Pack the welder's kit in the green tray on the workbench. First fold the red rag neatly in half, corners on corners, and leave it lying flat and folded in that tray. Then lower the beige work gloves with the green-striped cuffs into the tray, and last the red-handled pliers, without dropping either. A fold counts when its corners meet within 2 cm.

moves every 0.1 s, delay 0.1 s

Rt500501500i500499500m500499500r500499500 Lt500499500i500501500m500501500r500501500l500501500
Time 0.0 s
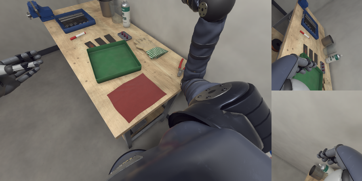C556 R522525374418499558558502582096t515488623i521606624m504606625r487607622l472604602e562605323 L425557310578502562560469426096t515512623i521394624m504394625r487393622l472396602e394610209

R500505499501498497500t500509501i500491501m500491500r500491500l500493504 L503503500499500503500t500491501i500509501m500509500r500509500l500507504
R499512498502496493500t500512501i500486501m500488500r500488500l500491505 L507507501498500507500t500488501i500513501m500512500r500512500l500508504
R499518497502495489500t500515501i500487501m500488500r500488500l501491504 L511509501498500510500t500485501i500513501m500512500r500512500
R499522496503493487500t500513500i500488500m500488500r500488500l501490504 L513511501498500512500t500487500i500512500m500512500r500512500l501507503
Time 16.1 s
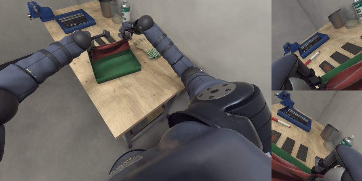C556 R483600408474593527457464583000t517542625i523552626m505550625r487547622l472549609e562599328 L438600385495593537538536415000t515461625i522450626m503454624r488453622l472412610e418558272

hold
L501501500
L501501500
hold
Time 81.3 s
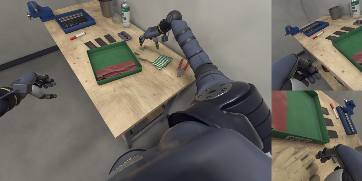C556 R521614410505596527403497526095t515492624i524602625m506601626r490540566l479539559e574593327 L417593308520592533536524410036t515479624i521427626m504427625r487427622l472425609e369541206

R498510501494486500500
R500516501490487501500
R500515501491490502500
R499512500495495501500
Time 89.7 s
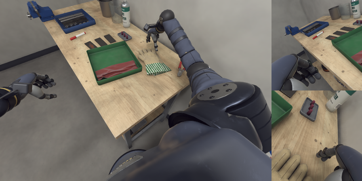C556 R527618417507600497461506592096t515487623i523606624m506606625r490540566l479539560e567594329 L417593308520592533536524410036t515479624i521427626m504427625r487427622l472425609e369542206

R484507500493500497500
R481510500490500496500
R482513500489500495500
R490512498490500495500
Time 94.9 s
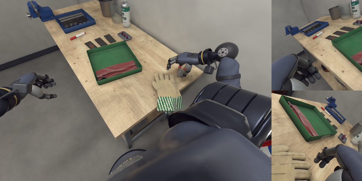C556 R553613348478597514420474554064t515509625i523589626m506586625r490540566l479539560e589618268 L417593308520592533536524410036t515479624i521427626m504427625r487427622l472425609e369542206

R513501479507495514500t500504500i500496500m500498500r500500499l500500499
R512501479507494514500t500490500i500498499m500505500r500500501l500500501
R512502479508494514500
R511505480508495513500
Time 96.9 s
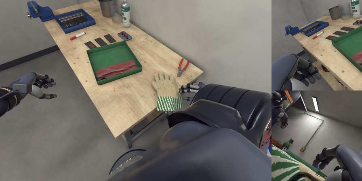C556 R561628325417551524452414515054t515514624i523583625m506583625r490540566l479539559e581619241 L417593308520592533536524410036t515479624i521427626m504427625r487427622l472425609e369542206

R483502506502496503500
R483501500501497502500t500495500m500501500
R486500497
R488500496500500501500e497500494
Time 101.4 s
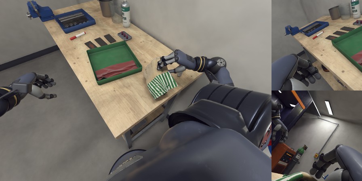C556 R524591338420560508441420507021t516524624i522560626m506560625r490542558l479541552e595613268 L417593308520592533536524410036t515479624i521427626m504427625r487427622l472425609e369541206

R477482517500497497500t502533488i498481492m500483491
R480485515500497497500
R484488513500498497500t502535487m498482490r500501499
R491492507t502536486i497481492l500500499
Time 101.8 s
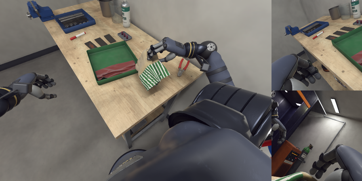C556 R515584344423563504437423504021t516524624i523560626m507560625r490542558l478541552e597609281 L417593308520592533536524410036t515479624i521427626m504427625r487427622l472425609e369541206

hold
R500499499t503538485i497479491m502481489r500500499
hold
R498500501
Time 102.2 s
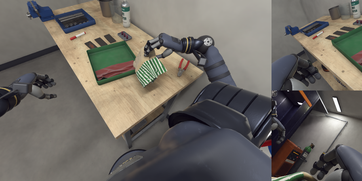C556 R513583346424564504436424504021t515524624i521560626m501559625r490543557l478541551e598607285 L417593308520592533536524410036t515479624i521427626m504427625r487427622l472425609e369541206

R490501507500498500500
R480501512501496500500t501538484i501478490m505483490
R473501516501495500500
R469501519500494500500t500537485i503477490e489490536
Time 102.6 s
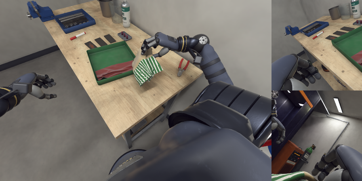C556 R507583349423564501436423501020t516524624i515560625m505558625r490543556l478541551e595605294 L417593308520592533536524410036t515479624i521427626m504427625r487427622l472425609e369541206

R466501521500494500500e485489538
R465502521500494500500t500538484i501480491
R464502521500494500500t503538485i496483493
R464501521501494501500
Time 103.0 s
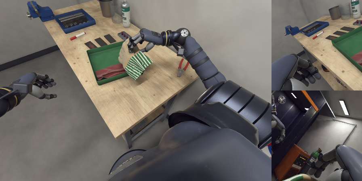C556 R494584357424565494436424496020t510524624i526557625m511560625r490543556l478541551e589602307 L417593308520592533536524410036t515479624i521427626m504427625r487427622l472425609e369542206

R463501522501493501500t509537485i495485493m494479488
R463502522500493500500
R463502521500494500500t511537485m495478488
R463502521501494501500
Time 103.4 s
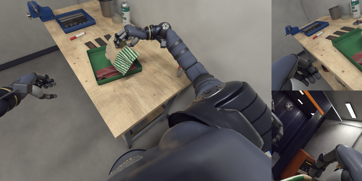C556 R477585367425565486437424489020t510525623i524558625m509561625r490543556l478541551e572601321 L417594308520592533536524410036t515479624i521427626m504427625r487427622l472425609e369542206

R463502521501493500500i497482492
R465505521500493500500
R471512517500495500500i497480491m499481489
R478518512501497499500
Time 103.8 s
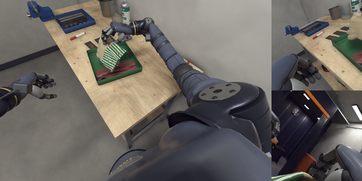C556 R461587376427564477439423482021t515524624i524559625m506559625r490543556l478541551e550597332 L417594308520592533536524410036t515479624i521427626m504427625r487427622l472425609e369542206

R487520507501498498500
R495521504501500498500i494482492m494480488
R499520501
R500516500501500499500
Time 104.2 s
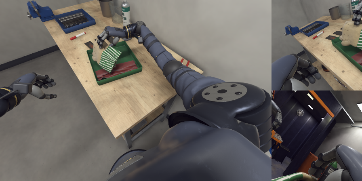C556 R455596380429566475437425479020t515524624i525559625m511560625r490543556l478541551e541595334 L417594308520592533536524410036t515479624i521427626m504427625r487427622l472425609e369542206

R500509500501500499500
hold
hold
hold
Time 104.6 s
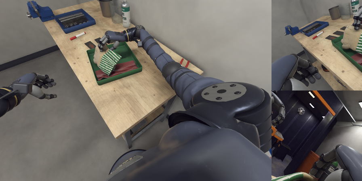C556 R454601380430567476437426478021t515524624i522559625m510559625r490543556l478541551e540596333 L417594308520592533536524410036t515479624i521427626m504427625r487427622l472425609e369542206

R501504501500500499500t506538485m495479488
R502510501e503499501
R505512502501500498500
R509513505501500497500i499480491m498481489
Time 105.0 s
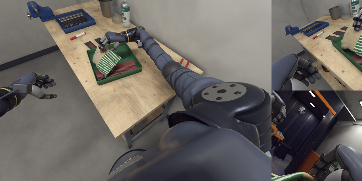C556 R455604381431568476436427478021t516524624i521560625m507559624r490543556l478541551e542596333 L417593308520592533536524410036t515479624i521427626m504427625r487427622l472425609e369541206

R512513507
R513512507501500498500
R513511507501500496500t503532489i497485494m499485492r500501499l500501499
R513512507501500496500t502527491i497487495m499487493
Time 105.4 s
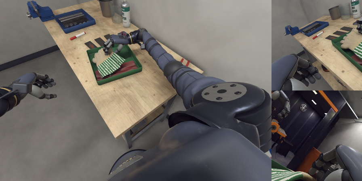C556 R460609383433570477433429477021t516524624i524559625m506559624r490543556l478541551e542595334 L417593308520592533536524410036t515479624i521427626m504427625r487427622l472425609e369541206

R512512507501500497500i498487495m500487493
R511512506501500496500
R508512505502500496500t502531489i498484494m500485492
R506511504502500497500t503535487i497483493m499483491
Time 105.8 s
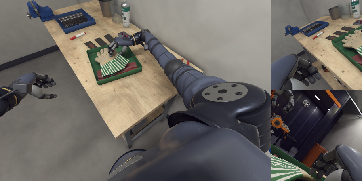C556 R465615386437574478429433476021t516523624i524560625m506559624r490544556l478542550e543593335 L417593308520592533536524410036t515479624i521427626m504427625r487427622l472425609e369541206

R504510502501500497500t503538485i496481492m499481489
R502508502501500497500
R500505502
Ri498480491m500482490
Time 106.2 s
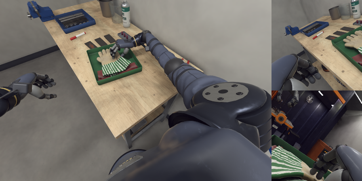C556 R468619388440578480427437475021t516524624i522560625m505558624r490544556l478542550e542593335 L417593308520592533536524410036t515479624i521427626m504427625r487427622l472425609e369542206

R499500501
hold
Rt502539484i499482492m494480488
hold
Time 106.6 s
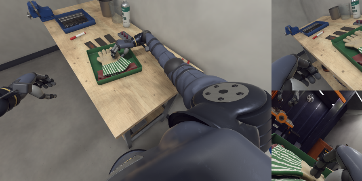C556 R468620388441578480426437475021t517523624i522559625m510559624r490544556l478542550e542592335 L417593308520592533536524410036t515479624i521427626m504427625r487427622l472425609e369541206

R500500500
Ri496485493m496480488
hold
hold
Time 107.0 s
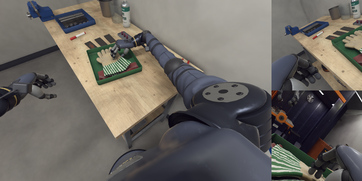C556 R468620388441578480426437475021t516523624i526558625m508559624r490544556l478542550e542593335 L417593308520592533536524410036t515479624i521427626m504427625r487427622l472425609e369541206

Rm499481489
hold
hold
Rt503535487i496485494m499483490
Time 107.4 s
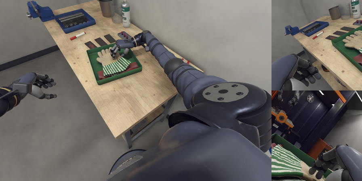C556 R468620388441578480426437475021t515524624i525559625m506559624r490544556l478542550e542593335 L417593308520592533536524410036t515479624i521427626m504427625r487427622l472425609e369541206

Rt501517496i498493498m499492496
R499501500t500499500i501500500m499500500
Rt500498500i501501500m498501500
Rt500498500i500503500m499502500
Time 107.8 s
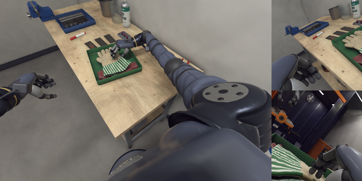C556 R467620388441578480426437475025t516521624i526560625m507560625r490544556l478542550e542593335 L417593308520592533536524410036t515479624i521427626m504427625r487427622l472425609e369541206

Rt500498500i500504500m499504500
Rt499494499i500512500m500511500r500499502l501498502
Rt499486499i499519500m500519500r500497504l500499502
Rt499487500i499518500m500519501r500498507l500499504
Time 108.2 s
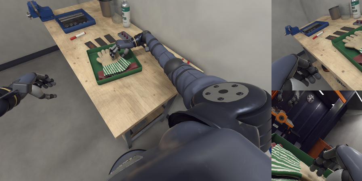C556 R467620388441578480426437475045t515513624i525573625m506572625r490542558l478541552e542593335 L417593308520592533536524410036t515479624i521427626m504427625r487427622l472425609e369541206

Rt500493501i499511500r500499504l500499503
Rm500505500l501498506
Rt500501500r500500502l501499504
Rl501500504
